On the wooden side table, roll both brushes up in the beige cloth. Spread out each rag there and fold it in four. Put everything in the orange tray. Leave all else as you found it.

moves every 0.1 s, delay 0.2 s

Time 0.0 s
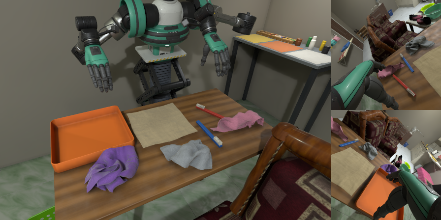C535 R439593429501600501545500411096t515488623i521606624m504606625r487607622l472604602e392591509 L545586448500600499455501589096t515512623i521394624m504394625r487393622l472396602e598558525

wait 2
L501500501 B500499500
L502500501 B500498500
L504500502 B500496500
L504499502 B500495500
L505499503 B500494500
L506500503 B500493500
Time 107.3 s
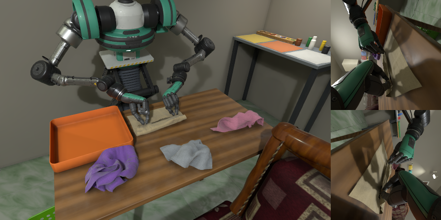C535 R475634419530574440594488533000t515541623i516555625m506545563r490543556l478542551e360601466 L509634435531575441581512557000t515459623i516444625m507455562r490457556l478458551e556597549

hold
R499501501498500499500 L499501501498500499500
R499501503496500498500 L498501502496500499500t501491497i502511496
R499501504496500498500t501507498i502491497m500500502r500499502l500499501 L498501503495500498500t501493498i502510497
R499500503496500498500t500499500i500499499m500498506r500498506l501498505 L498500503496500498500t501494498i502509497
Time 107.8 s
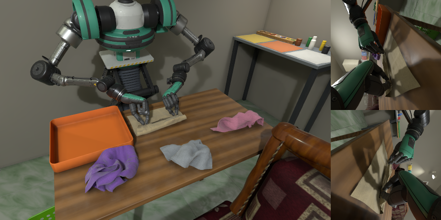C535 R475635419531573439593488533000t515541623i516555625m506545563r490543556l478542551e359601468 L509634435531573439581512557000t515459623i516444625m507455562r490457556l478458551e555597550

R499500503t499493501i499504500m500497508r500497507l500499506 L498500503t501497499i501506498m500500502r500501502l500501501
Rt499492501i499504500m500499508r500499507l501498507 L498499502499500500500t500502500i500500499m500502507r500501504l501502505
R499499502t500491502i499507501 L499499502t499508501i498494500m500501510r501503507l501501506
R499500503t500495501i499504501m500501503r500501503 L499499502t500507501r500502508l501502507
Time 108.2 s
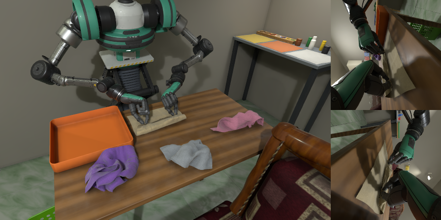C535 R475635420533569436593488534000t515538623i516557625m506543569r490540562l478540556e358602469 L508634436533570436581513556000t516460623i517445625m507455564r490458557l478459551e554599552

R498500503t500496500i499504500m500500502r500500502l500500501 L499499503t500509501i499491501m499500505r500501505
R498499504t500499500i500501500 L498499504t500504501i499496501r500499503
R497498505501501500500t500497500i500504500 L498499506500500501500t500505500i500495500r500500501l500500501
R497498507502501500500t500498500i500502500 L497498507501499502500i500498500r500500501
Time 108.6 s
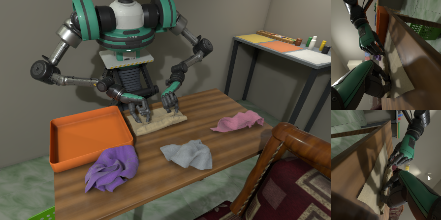C535 R474635421532569436593488534007t515531624i515563626m506543574r490540566l479539559e358602470 L507634437533570436581514556007t515469624i515438625m506456573r490460565l479461559e554599553

R496497509503502499500t500496500i500504500 L496497509501498503500t500504500i500496500
R495497509504502499500t500498500i500501500 L495496509502497503500t500502500
R496496508505503499500t500496500i500504500 L496497509503497504500t500503500i499496500
R497495506505503500500t500498500i499502500 L497495506503497505500
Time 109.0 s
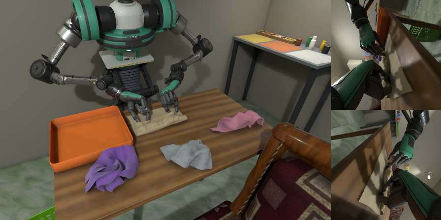C535 R473634424532571437594486532012t515528624i515566626m506543574r490540566l479539560e356601472 L506633440532571437580516558013t515473624i516434625m506456574r490460566l479461559e554599556

R499493503506505500500t500497500i499504500 L499494503504496505500t500503500i500497500
R499492501508506500500 L500492500505494506500t500503500
R500490499510508500500t500497500i500503500 L500490499506493507500i500498500
R500487498512509501500t500498500i500501500 L500487499507492509500t500503500i499498500e501499491
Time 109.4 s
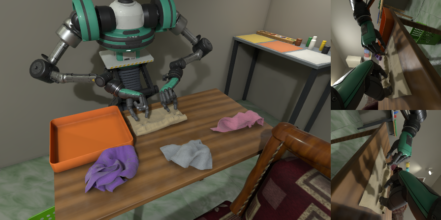C535 R472632426529576442595483525016t515525624i515569626m507543574r490540566l479539560e356602473 L505632442530576443576518563017t515476624i515431625m506456574r490460566l479461559e554599556

R500485498513510500500t500498500i500502500 L501485499508490510500e501499490
R499483498513511500500t500498500 L501485499508489511500t500502500i500498500
R499484498513511499500t500498500i500502500 L501486499507490510500i500498500
R499485498512510499500 L501486499507490510500t500502500i500497500
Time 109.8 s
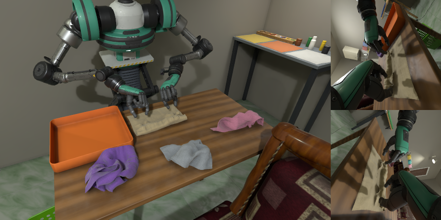C535 R471627426522585452598480510020t515522624i515571626m507543574r490540566l479539560e360605472 L505627442526585454565520574021t515479624i515429625m506456574r490460566l479461559e554599552

R500487498511509499500t500498500i500502500 L501488499506491509500i500498500
R499489498509508499500 L500489499504493508500
R500493499506505499500 L501494499502496505500
hold
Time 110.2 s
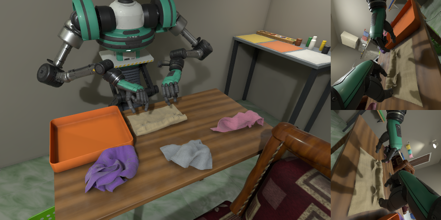C535 R471622426517592464597479493023t514520624i515573626m507543574r490540566l479539560e364607470 L505622442519592465552521583024t515480624i515426625m506456574r490460566l479461559e553600549

hold
hold
R499500502503496501500t501498500i500501500 L499500502503504501500t501501500i500499500
R498501503506491503500i500502500 L498500504506509503500t501503500i500498500
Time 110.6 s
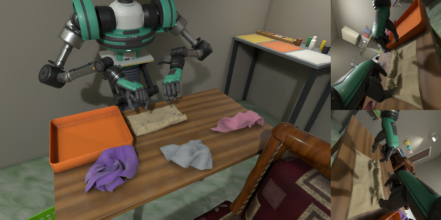C535 R471621426517593467597479489024t514520624i515574626m507543574r490540566l479539560e365607470 L505621442517593467549522584024t515480624i515426625m506456574r490460566l479461559e553600549

R497501503508488504500t500498500i500502500 L498501505508512505500
R497503504509487505500t500498500i500502500 L498502505509513505500t500503500i500498500
R497503506509486505500t500498500i500502500 L497503506510514505500
R497504506509486506500t500498500 L497503506510514504500t500502500i500498500
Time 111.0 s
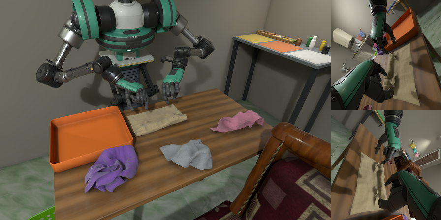C535 R470622428516596479599484502027t515518624i515576626m506543574r490540566l479539560e365604465 L504622444508596474560516579028t515483624i515424625m506456574r490460566l479461559e556596547

R497505506509486506500t500498500i500502500 L496504506510514504500
R497505506509486506500t500498500i500502500 L496504506510514503500t500502500i500497500
R498506507507487506500t500497500i500502500 L496505507509513502500t500502500
R498506507506488506500t500498500i500502500 L496505506508512501500t500502500i500498500
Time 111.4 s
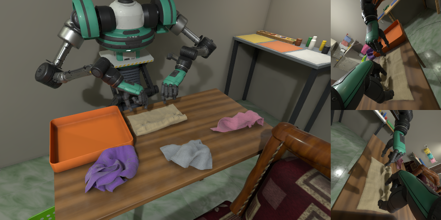C535 R469624430512599492598490518030t515516624i515578626m506543574r490540566l479539560e367602461 L503623447500599486572510569031t515485624i515422625m506456574r490460566l479461559e557594544

R498507507504489506500t500498500i500502500 L495506506507511501500t500502500i500498500
R498507506502491505500t500498500i500502500 L496506506505509500500t500502500
R499509506501492503500i500502500 L497508506503507499500
R499510505500493502500t500498500i500502500 L497509505502507498500t500502500i500499500
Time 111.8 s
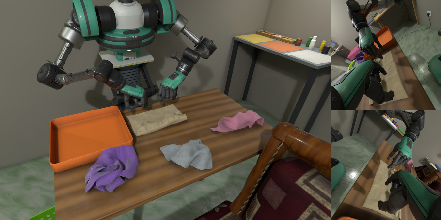C535 R467627434504600500594496535034t515513624i515581626m506543574r490540566l479539560e372601457 L501626450497600497583504556035t515487624i515419625m506456574r490460566l479461559e556594538

R499512505499494502500 L496511505501506498500
R499513505499495502500t500498500i500501500 L496512504501505498500i500498500
R499513505499496501500i500501500 L497512504501504499500t500501500
R499511504499497501500 L498510503500503499500
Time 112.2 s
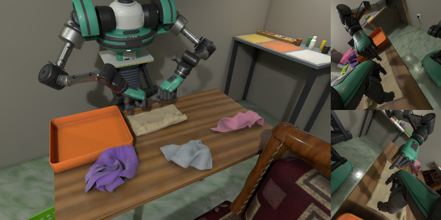C535 R467631435501600500591499542036t515511624i515582626m506543574r490540566l479539560e373601457 L500630452499600499587501549037t515489624i515418625m506456574r490460566l479461559e555594537

R500506502 L499506502500502499500
R500502501
R500500500
hold
